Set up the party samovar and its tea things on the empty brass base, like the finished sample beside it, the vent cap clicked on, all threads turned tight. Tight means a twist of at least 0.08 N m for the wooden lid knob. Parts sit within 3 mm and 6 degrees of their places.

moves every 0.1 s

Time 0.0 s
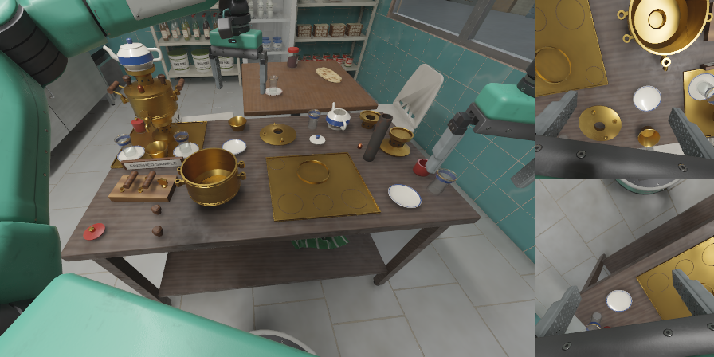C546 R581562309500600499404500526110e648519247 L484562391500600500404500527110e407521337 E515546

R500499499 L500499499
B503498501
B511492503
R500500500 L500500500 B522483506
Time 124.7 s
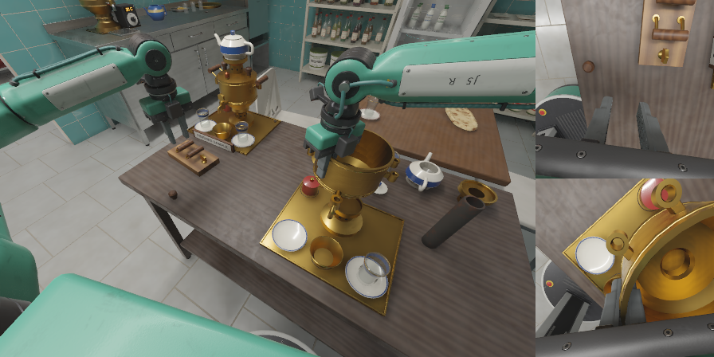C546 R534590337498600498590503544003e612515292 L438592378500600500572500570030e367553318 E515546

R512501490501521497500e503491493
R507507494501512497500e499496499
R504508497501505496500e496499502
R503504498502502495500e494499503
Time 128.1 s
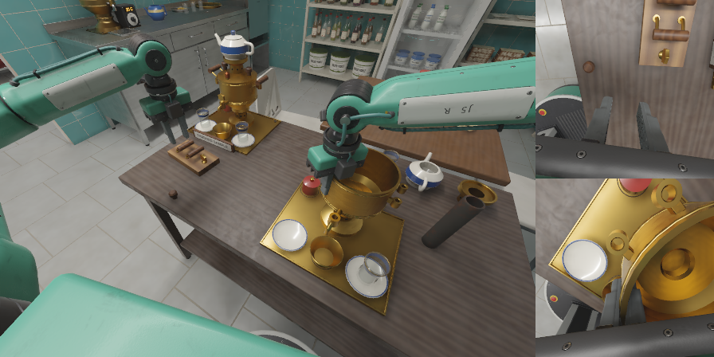C546 R536600334501600499594499533003e614518292 L438592378500600500572500570030e368553318 E515546

R504495493500492499500e505499497
R503494494500494499500e504498497
R502495496500496498500e501498499
R501496498501499497500e500495499
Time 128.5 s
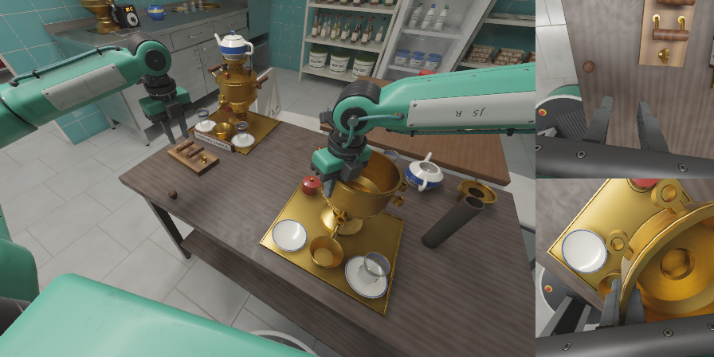C546 R537600331499600498591502542003e617519291 L438592378500600500572500570030e367553318 E515546

Re498495500
Re498496499
Re499496499
R501495499e500495499
Re498496500
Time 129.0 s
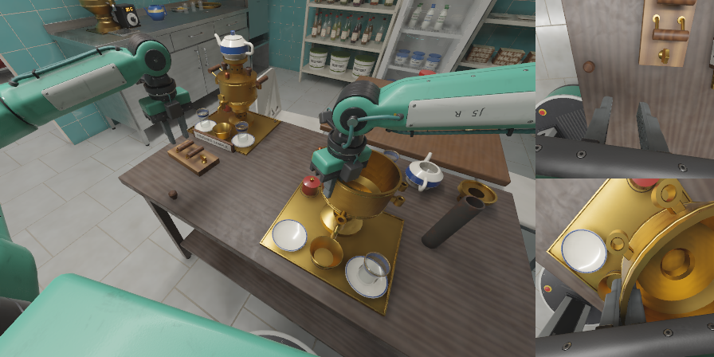C546 R537600331499600498591501542003e617519290 L438592378500600500572500570030e367553318 E515546

R500492499502500497500e497495500
R499490499e496491499
R500490499502500496500e496490499
R501493499502500496500e496493499
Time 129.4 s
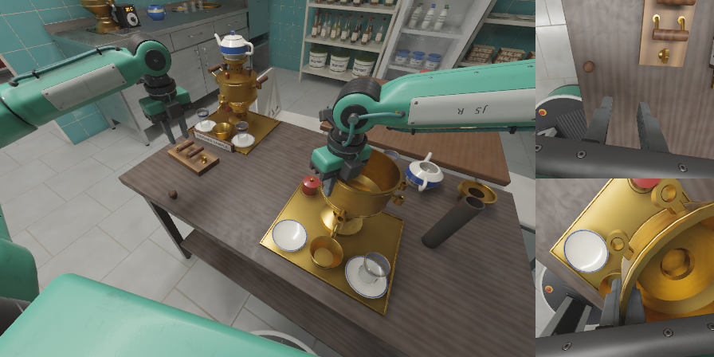C546 R537599331499600499591501542003e616518290 L438592378500600500572500570030e367553318 E515546

Re497495499
Re497496499
Re497496500
Re497495499
R501495500e497495500
R502495502502500496500e497494500
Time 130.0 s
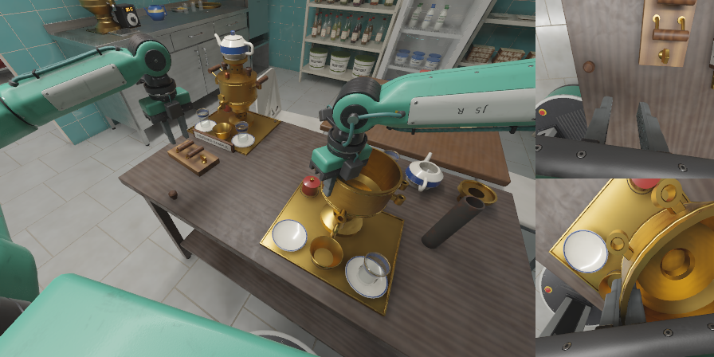C546 R537598332499600499591501542003e616518290 L438592378500600500572500570030e367553318 E515546

R503496503e497496501
R503498502e496497502
R502501500e496498502
R501502499e495498503
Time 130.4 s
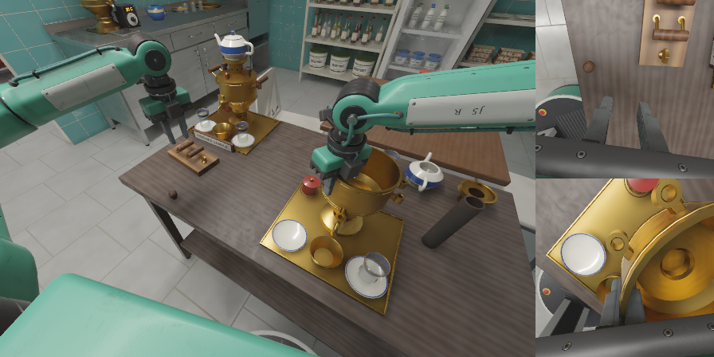C546 R537600333500600500591500542003e616518290 L438592378500600500572500570030e367553318 E515546

R501502499e495498503
R501501499e497497502
R501501499e497499502
R501499499e497496501
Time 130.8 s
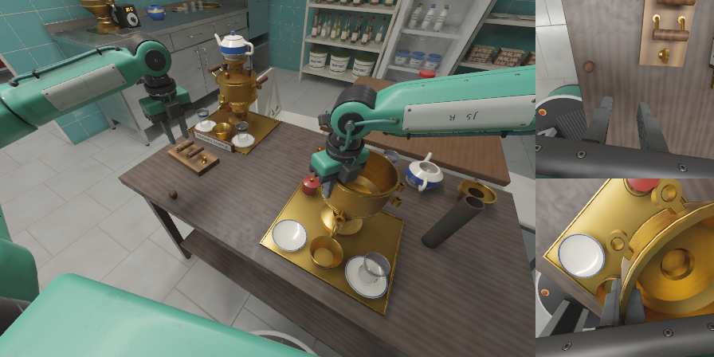C546 R537602333501600500591500542003e616519291 L438592378500600500572500570030e367553318 E515546

Re497497501
Re498498500
Re498499500
Re498498500
Re498498500
R501495499501500497500
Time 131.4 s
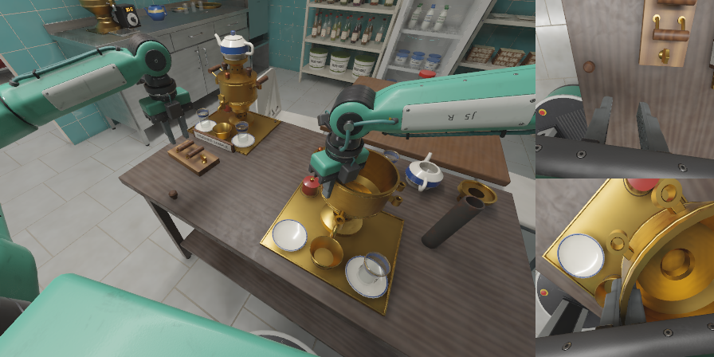C546 R537602333501600500591499542003e616519292 L438592378500600500572500570030e367553318 E515546

hold
hold
hold
R501499499501500500525
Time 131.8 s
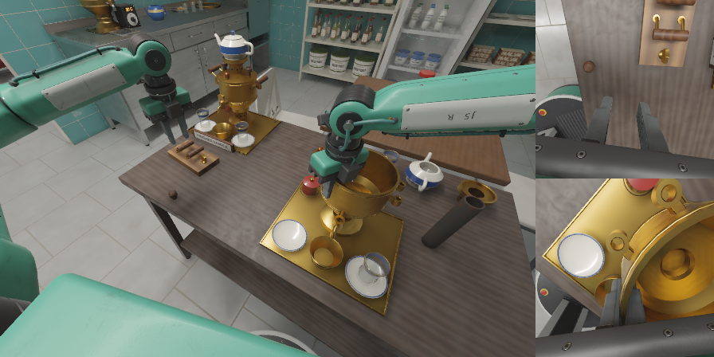C546 R537602333501600500591500542003e615519292 L438592378500600500572500570030e367553318 E515546

hold
hold
hold
hold
